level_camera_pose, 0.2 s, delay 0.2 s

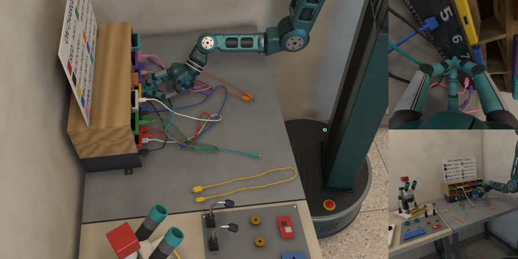R -210 1015 987, -93 37 -4, -24 -52 82, 3, tips 0 -10 153, 7 4 152, -10 6 153. Base. Camera 1058, -5 78 62, 100 6 0
R448754497407537496476448582003t500500500i500500500m500500500 B500500500

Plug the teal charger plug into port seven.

R448754497407536496476448582034t500481498i513508500m489507499
